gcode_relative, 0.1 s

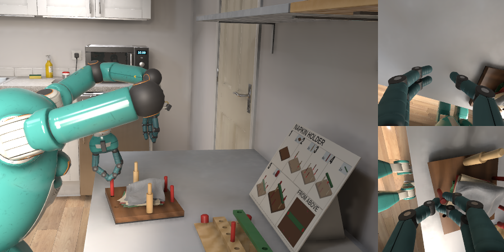R 307 -3 91, 17 4 -98, 99 -2 17, 0, tips 0 -8 144, 12 11 147, -12 -3 141. L 471 290 144, -1 0 -100, 26 -97 0, 34, tips 0 26 146, 12 -25 147, -12 -25 146. Base. Camera 295 -1336 559, 19 96 -22, 98 -19 3

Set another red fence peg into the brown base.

T1 G91 G1 X-0.7 Y-0.2 Z-1.1
T2 G91 G1 X0.0 Y0.0 Z0.0 A0.0 B0.0 C0.0 S34.1
